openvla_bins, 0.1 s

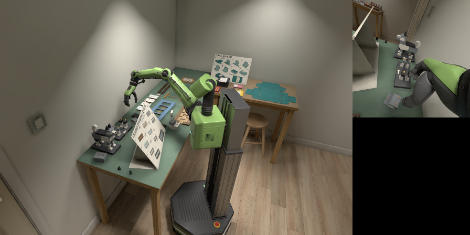R -353 -116 1713, 11 88 47, -66 42 -62, 60, tips 15 9 125, 24 84 126, 7 84 125, -10 40 66. Base. Camera 1072, 2 -82 -57

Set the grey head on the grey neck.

128 133 131 128 128 128 161 128 128 128 128 128 128 128 128 128 128 128 128 128 128 128
